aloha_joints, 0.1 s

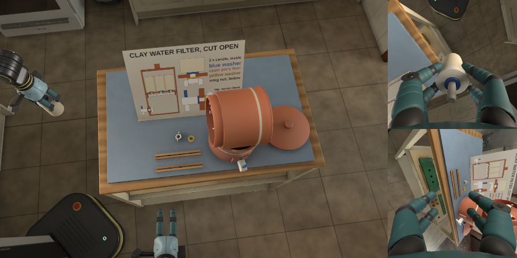R joints -17 63 16 103 102 -61 -47, 473 -361 1015, 47 57 -67, 53 42 73, 58, tips 18 -37 131, 19 37 131, -19 37 131, -19 -37 131. L joints 83 51 -83 106 86 -93 -14, 464 197 1056, 0 0 -100, -36 93 0, 32, tips 19 23 130, 19 -24 131, -19 -25 131, -19 24 130. Torso joints 794. Base. Camera 523 -434 1941, 23 23 -95, 70 -71 0
[1.447, 0.889, -1.442, 1.851, 1.501, -1.623, -0.252, 0.28, 0.019, 0.023, 0.130, 0.019, -0.024, 0.131, -0.019, -0.025, 0.131, -0.019, 0.024, 0.130, -0.298, 1.105, 0.271, 1.799, 1.773, -1.058, -0.817, 0.52, 0.018, -0.037, 0.131, 0.019, 0.037, 0.131, -0.019, 0.037, 0.131, -0.019, -0.037, 0.131, 0.794, 0.000, 0.000, 0.000]

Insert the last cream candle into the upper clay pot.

[1.447, 0.890, -1.442, 1.846, 1.502, -1.622, -0.258, 0.15, 0.018, 0.001, 0.121, 0.019, 0.010, 0.114, -0.019, 0.011, 0.114, -0.019, -0.011, 0.113, -0.291, 1.107, 0.261, 1.800, 1.771, -1.054, -0.811, 0.52, 0.018, -0.037, 0.131, 0.019, 0.037, 0.131, -0.019, 0.037, 0.131, -0.019, -0.037, 0.131, 0.794, -0.020, -0.033, 0.010]
